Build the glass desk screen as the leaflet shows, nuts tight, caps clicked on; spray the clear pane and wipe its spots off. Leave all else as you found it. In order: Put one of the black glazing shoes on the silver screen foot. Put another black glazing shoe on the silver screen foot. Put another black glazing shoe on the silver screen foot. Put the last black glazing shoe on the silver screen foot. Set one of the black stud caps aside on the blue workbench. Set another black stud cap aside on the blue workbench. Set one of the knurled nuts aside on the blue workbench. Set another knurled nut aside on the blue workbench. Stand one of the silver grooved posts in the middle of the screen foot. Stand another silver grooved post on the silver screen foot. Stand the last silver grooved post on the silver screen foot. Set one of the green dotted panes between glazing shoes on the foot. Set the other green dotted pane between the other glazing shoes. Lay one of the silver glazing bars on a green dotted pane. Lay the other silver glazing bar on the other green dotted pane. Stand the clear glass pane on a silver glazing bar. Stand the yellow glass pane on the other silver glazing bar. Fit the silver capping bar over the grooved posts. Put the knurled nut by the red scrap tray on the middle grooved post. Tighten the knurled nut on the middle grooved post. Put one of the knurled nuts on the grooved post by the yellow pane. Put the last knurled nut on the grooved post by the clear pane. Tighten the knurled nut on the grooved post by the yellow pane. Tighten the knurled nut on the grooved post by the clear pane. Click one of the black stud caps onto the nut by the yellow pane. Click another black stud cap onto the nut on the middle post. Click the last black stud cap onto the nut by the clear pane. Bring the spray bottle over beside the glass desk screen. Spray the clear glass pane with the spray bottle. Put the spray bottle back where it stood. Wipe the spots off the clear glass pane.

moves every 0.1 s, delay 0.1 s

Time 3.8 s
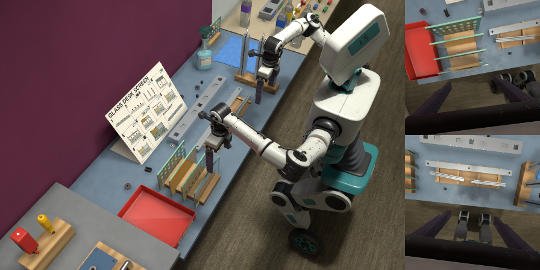C551 R569788551500600500552500585128e618733607 L514795464500600500552500585128e571738417

hold
R500498500 L500498500
R500494500e500494500 L500494500e500494500
R500487500e500487500 L500487500e500487500
R500482500e500482500 L500482500e500481500
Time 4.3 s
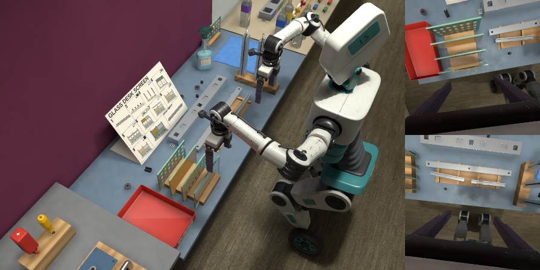C551 R569785551500600500552500585128e618731607 L514792464500600500552500585128e571735417

R500477500e500479499 L500477500e500479501
R500476500e500478499 L500475500e500478501
R500477500e500478499 L500477500e500478501
R500479500e500479500 L500479500e500479500
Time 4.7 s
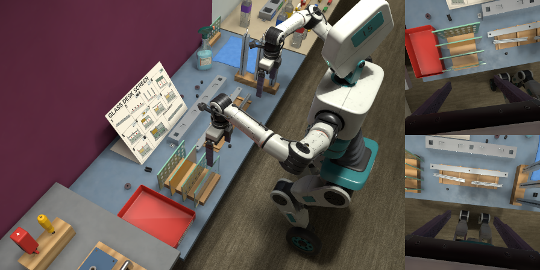C551 R569774551500600500552500585128e618721606 L514781464500600500552500585128e571726417

R500480500e500479500 L500480500e500479500
R500480500e500480500 L500480500e500479500
R500479500e500480500 L500479500e500480500
R500479500e500480500 L500479500e500480500
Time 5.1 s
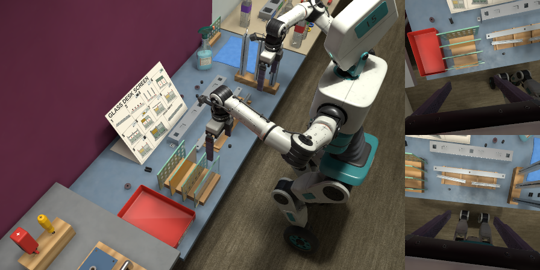C551 R569766551500600500552500585128e618714606 L514773464500600500552500585128e571719417

R500480500e500480500 L500480500e500480500
R500481500e500480500 L500481500e500480500
R500481500e500480500 L500481500e500481500
R500481500e500481500 L500481500e500481500
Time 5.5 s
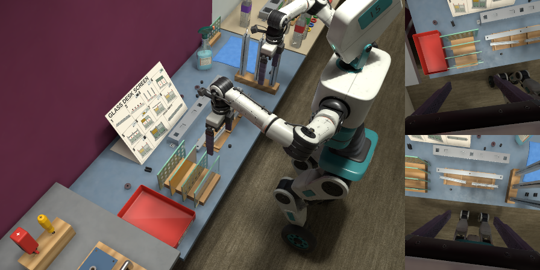C551 R569756551500600500552500585128e618703606 L514763464500600500552500585128e571708417

R500481500e500481500 L500481500e500481500
R500481500e500481500 L500482500e500481500
R500483500e500482501 L500484500e499482499
R500488500e499483502 L500488500e499484498
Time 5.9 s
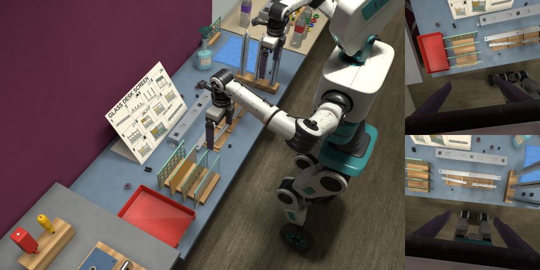C551 R569748551500600500552500585128e618695606 L514755464500600500552500585128e571699417

R500494500 L500494500
R500499500
hold
hold
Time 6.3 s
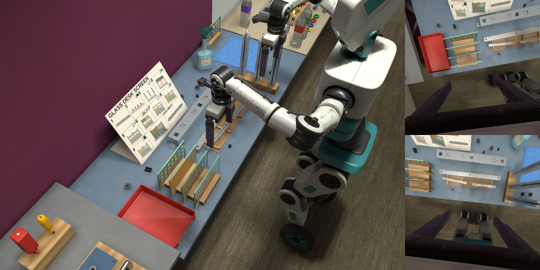C551 R569747551500600500552500585128e618693607 L514754464500600500552500585128e571697417

hold
hold
B506500502
B518500505
B534500509
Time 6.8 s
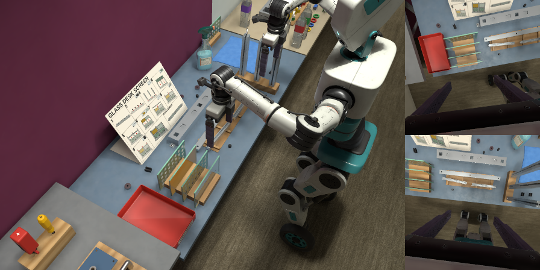C551 R568747552500600500552500585128e614693608 L513754464500600500552500585128e569697418

B547501513
B554501515
B555501515
B551500514
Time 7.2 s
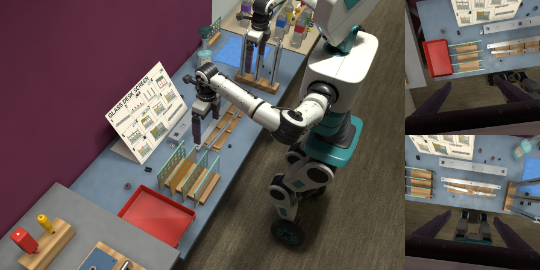C551 R548747559500600500549500587128e592693618 L497754470500600500549500587128e554697425

B541500512
B528500508
B512500504
B501500510
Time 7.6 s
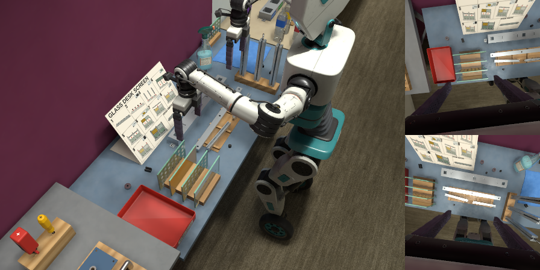C551 R533747564500600500546500589128e578693623 L485754473500600500546500589128e545697429

B498500526
L501499498 B499500543
R498500499 B500500553
R499500499 B500500556
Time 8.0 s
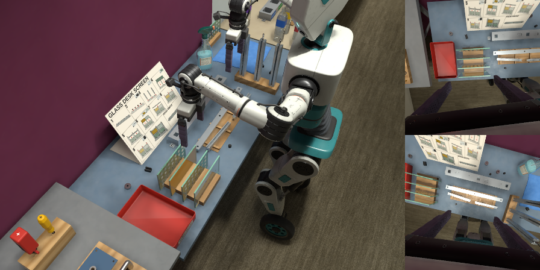C551 R532747557500600500539500592128e572693619 L490754463500600500539500592128e553697424

B501500550
B501500536
B500500517
L499500501
